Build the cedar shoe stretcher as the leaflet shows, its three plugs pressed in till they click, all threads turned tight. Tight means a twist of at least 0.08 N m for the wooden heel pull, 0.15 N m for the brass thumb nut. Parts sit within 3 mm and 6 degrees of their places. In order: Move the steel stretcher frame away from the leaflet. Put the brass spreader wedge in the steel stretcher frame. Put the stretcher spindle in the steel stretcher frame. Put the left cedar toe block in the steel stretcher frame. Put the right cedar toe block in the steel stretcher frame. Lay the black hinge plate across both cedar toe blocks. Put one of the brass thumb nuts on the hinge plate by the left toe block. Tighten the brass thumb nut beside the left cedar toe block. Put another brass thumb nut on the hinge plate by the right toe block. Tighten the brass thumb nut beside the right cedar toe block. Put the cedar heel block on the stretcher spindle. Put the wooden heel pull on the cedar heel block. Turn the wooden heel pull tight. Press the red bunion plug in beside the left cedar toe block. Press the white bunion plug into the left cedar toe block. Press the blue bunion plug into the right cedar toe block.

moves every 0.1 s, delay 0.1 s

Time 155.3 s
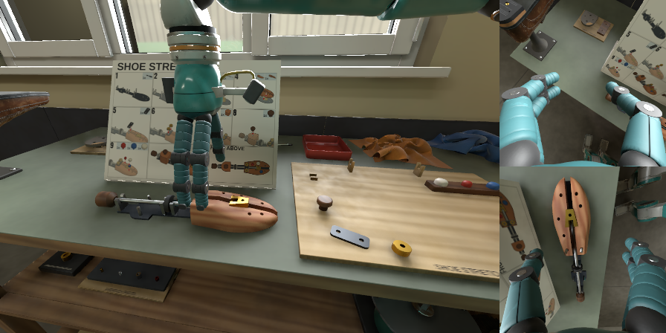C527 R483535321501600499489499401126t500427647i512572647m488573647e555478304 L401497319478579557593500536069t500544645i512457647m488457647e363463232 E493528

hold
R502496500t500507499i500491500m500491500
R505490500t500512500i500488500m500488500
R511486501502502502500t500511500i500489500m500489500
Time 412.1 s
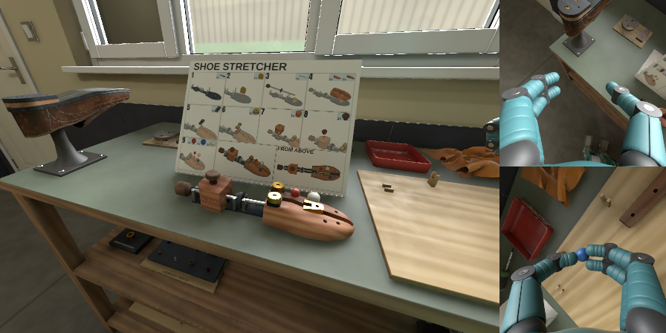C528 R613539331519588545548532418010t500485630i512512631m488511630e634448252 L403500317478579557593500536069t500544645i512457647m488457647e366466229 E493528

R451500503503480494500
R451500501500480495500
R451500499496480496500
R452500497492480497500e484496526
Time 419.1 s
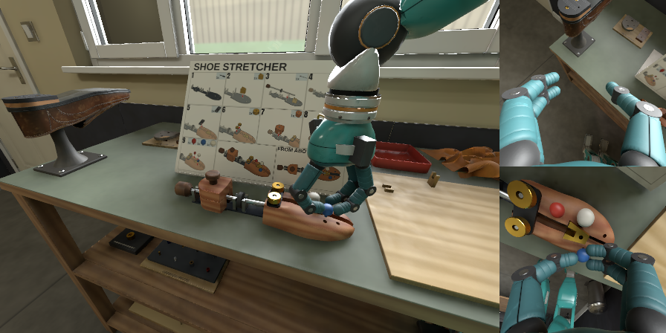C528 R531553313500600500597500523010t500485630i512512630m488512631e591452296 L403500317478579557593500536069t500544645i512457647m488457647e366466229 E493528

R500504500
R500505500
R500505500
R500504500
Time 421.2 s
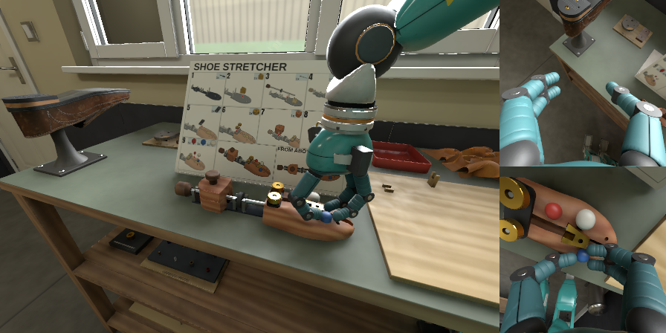C528 R531556313500600500597500523015t500482630i512514631m488514631e590454297 L403500317478579557593500536069t500544645i512457647m488457647e366466229 E493528

hold
Rm500501500
R500497499
R500493500
R500491500t500501500
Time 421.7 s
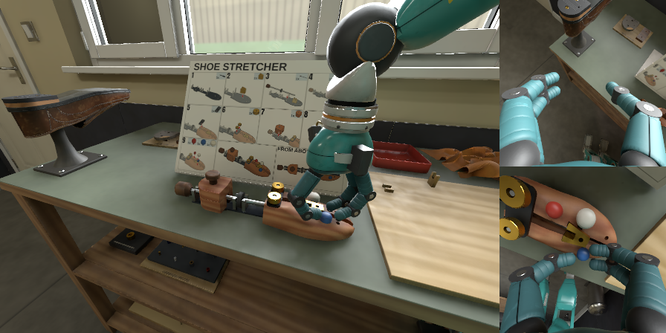C528 R531554313500600500597500523017t500482630i512516631m488516631e590454297 L403500317478579557593500536069t500544645i512457647m488457647e366466229 E493528

R500492500
hold
hold
R500500500
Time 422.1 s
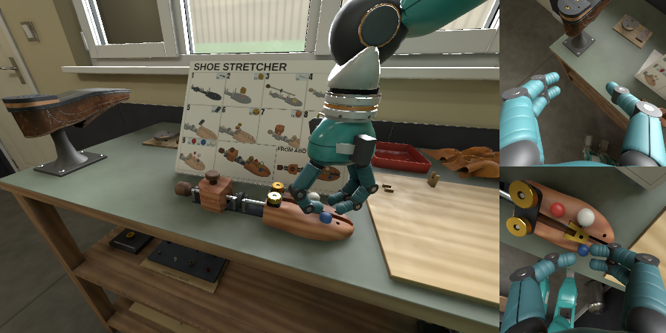C528 R531552313500600500597500523017t500483630i512516631m488516631e591453296 L403501317478579557593500536069t500544645i512457647m488457647e366466229 E493528

Rt500505500i500495500m500495500
hold
Rt500505500i500495500m500495500
Rt500504500i500495500m500495500
Rt500503500i500495500m500495500
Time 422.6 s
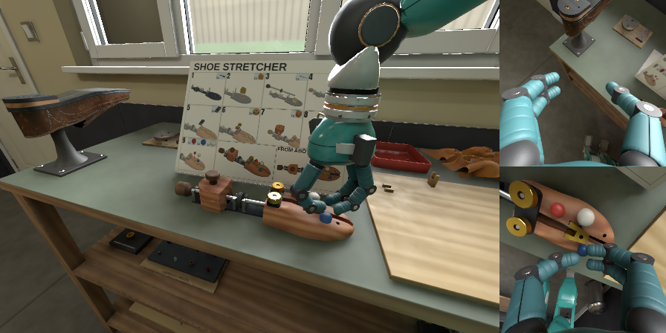C528 R531552313500600500597500523006t500488630i512511631m488511631e591452296 L403500317478579557593500536069t500544645i512457647m488457647e366466229 E493528

Rt500503500i500495500m500495500
Rt500504500i500495500m500495500
Rt500504500
R500502500t500501498i500499499m500499499
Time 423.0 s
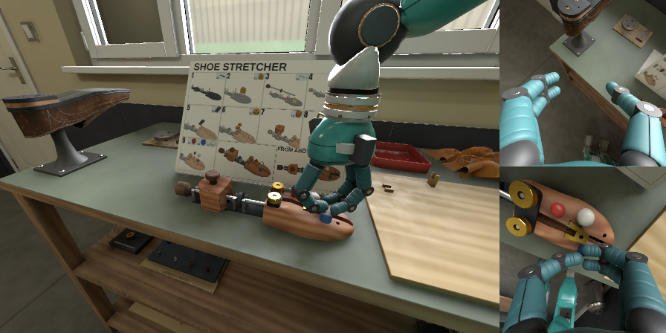C528 R531552313500600500597500523000t500492630i512506631m488506631e591452296 L403500317478579557593500536069t500544645i512457647m488457647e366466229 E493528

R500506500t500505496i500496497m500495497
R500508500t500509493i500492495m500492495
R500507500t500511493i500490495m500490495
R500507500t500506496i500494497m500494497
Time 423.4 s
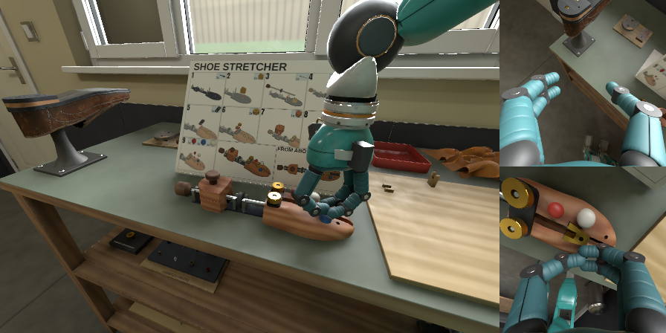C528 R531555313500600500597500523000t500496627i512502628m488502629e590454297 L403500317478579557593500536069t500544645i512457647m488457647e366466229 E493528

R501507500t500502500i500498500m500498500
R501508500t500505498i500496498m500495498
R501510500t500508496i500493496m500493497
R501510500
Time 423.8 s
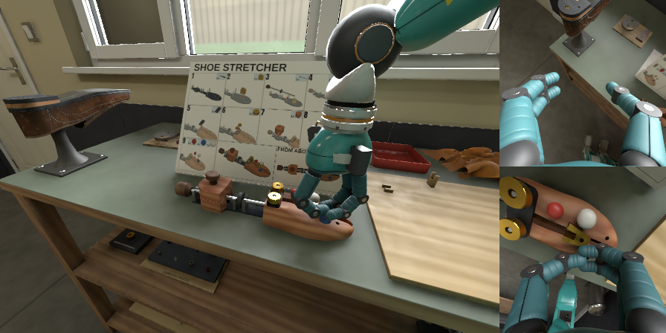C527 R529552312500600500597500523000t500496626i512502628m488502627e588452296 L401497316478579557593500536069t500544645i512457647m488457647e363463229 E493528

hold
hold
hold
hold
hold
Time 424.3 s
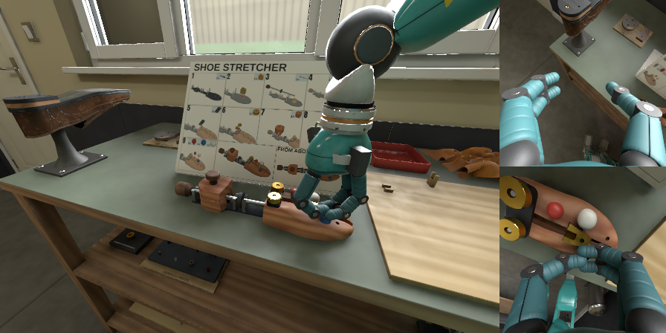C528 R531556313500600500597500523000t500497625i512501628m488502627e590455297 L403501317478579557593500536069t500544645i512457647m488457647e366466229 E493528

R501511500
R501512500
R501513500
R502514500
hold
R502514500
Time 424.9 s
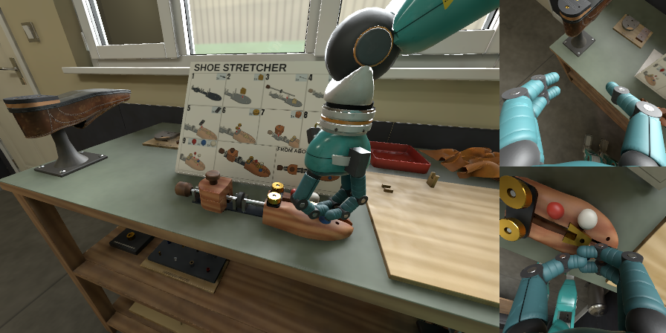C527 R529553312500600500597500523000t500497624i512501627m488502626e588452296 L401497316478579558593500536069t500544645i512457647m488457647e363463229 E493528

hold
hold
R502508500
R502502500
R502496500t500503500i500499499m500498501
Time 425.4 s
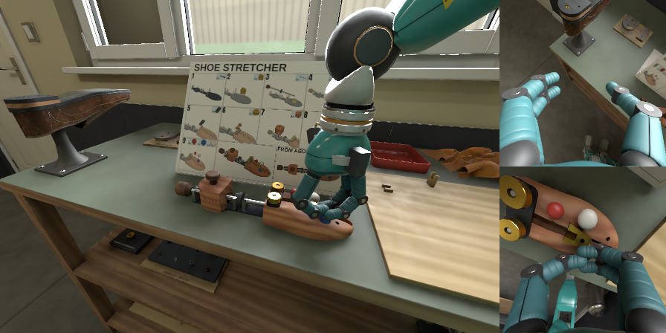C528 R531556314500600500597500523000t500497625i512501628m488501626e590455297 L403501317478579557593500536069t500544645i512457647m488457647e366466230 E493528

R501489500t500497502i500504501m500504502
R500482500t500485503i500515502m500515502e502486496
R500480500t500485503i500515502m500515502
R500483499
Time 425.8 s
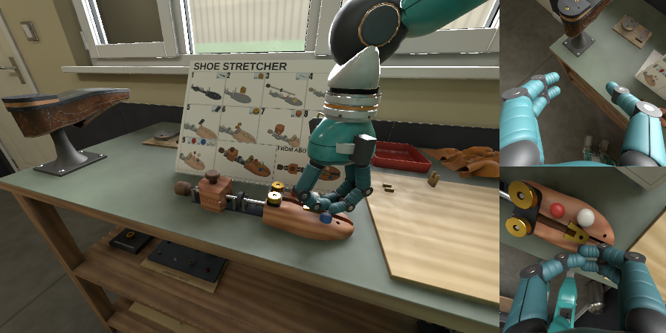C528 R531549313500600500597500523003t500489628i512509630m488509630e591450295 L403500317478579558593500536069t500544645i512457647m488457647e366465229 E493528

R500487499
R500492500i500503500
Rm500501500
R500501500
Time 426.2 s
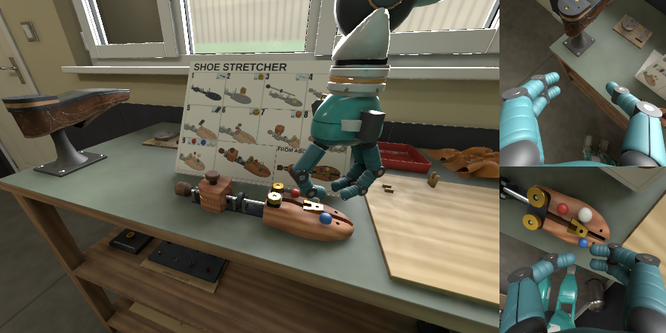C528 R531545313500600500597500523020t500481630i512518631m488517631e592448294 L403500317478579557593500536069t500544645i512457647m488457647e366466229 E493528

hold
hold
hold
hold
R500501500
hold
R500501500
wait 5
R500488500t500492500i500508500m500508500
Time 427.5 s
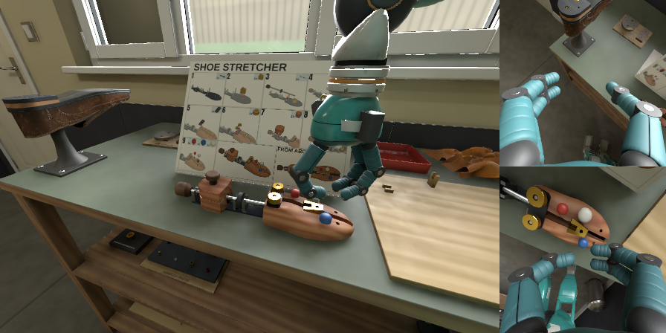C527 R529542312500600500597500523020t500481630i512518631m488518631e590445293 L401497316478579557593500536069t500544645i512457647m488457647e363463228 E493528

R501474501t500485502i500516503m500517503
R502460503502500501500t500483508i500523514m500524514
R505452505504500501500t500482514e512474485
R508450509506500502500i500510509m500510509e516473481
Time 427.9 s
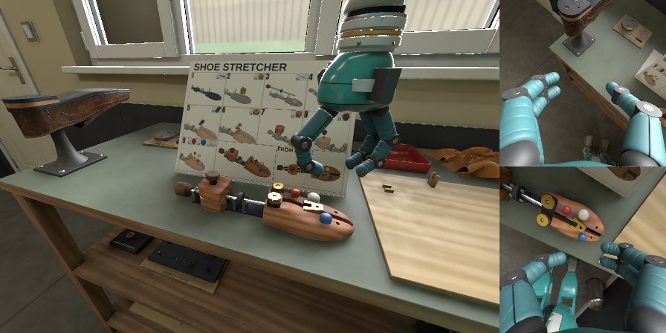C528 R532529314499600503597500523060t500463638i512540642m488540642e597440290 L403501317478579557593500536069t500544645i512457647m488457647e366466229 E493528

R511451513508500503500t500494506i500503503m500503503
R515456517511500504500
R519462521514500504500
R523472524516500505500t500499499
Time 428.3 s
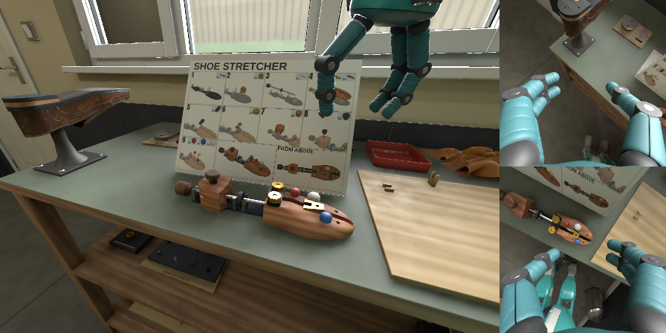C528 R539509322493598520597502523069t500457644i512543645m488543645e607433280 L403500317478579558593500536069t500544645i512457647m488457647e366466229 E493528

R525480526518500506500t500499500
R524492522516500505500
R519500516513500504500
R512506510508500503500
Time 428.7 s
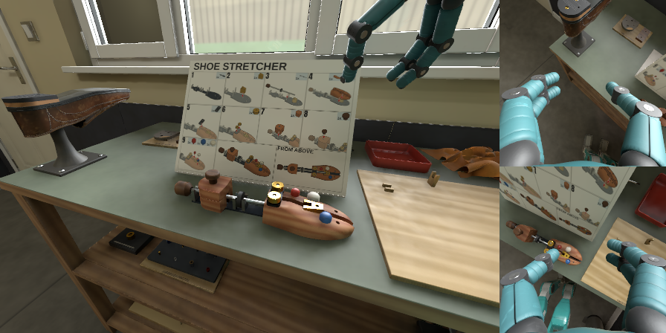C528 R548504332486590542597504524070t500456644i512543645m488543645e619435270 L403500317478579557593500536069t500544645i512457647m488457647e366466229 E493528

R507508506504500502500
R503506503
hold
hold
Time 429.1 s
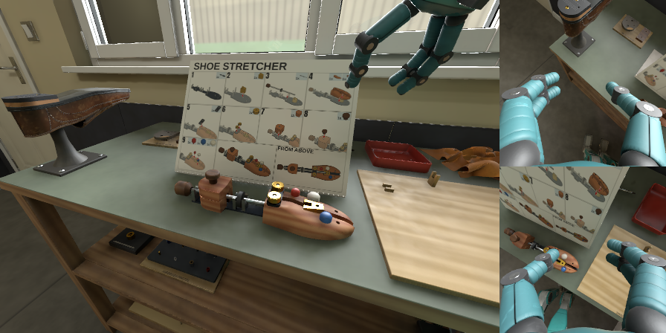C528 R550506334484588545597505524070t500456644i512543645m488543645e620437269 L403500317478579557593500536069t500544645i512457647m488457647e366466229 E493528

hold
hold
hold
hold
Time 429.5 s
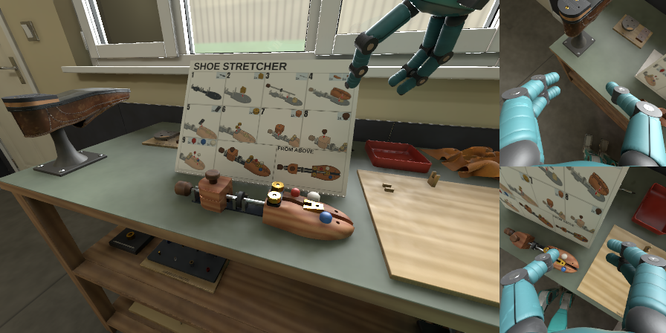C528 R550506334484588545597505524070t500456644i512543645m488543645e620437269 L403500317478579557593500536069t500544645i512457647m488457647e366466229 E493528

hold
hold
hold
hold
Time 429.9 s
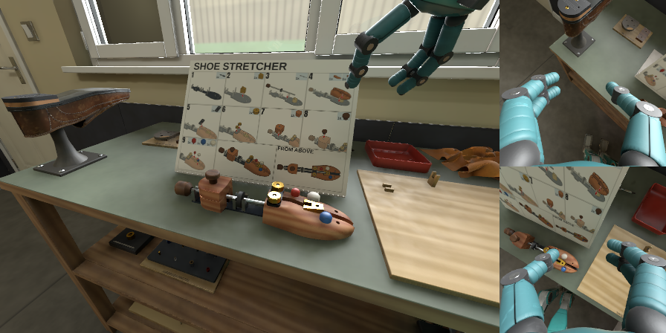C528 R550506334484588545597505524070t500456644i512543645m488543645e620437269 L403500317478579557593500536069t500544645i512457647m488457647e366466229 E493528

done
